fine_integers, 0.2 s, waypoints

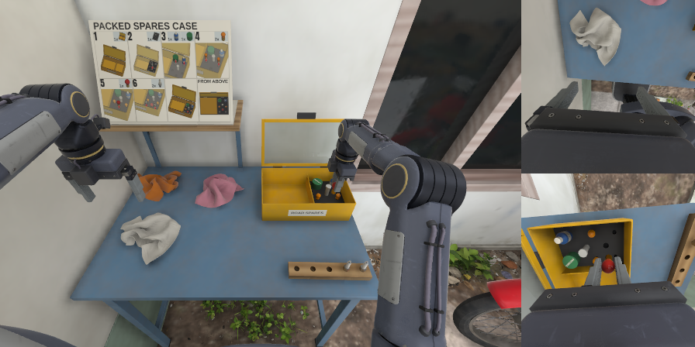R 621 -270 141, -1 0 -100, -100 -2 1, 24. L 411 344 313, 0 0 -100, 1 -100 0, 110. Base. Head 0 41. Camera 58 0 696, 75 0 -66, 0 -100 0
62053,-26977,14097,22373,-22033,-109,2368,41147,34412,31296,31413,131,-29,11000,0,0,0,11,7219

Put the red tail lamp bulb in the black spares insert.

62437,-27058,12129,22399,-22059,4,1983,41066,34423,31326,31416,131,-32,11000,0,-7,0,6,7216
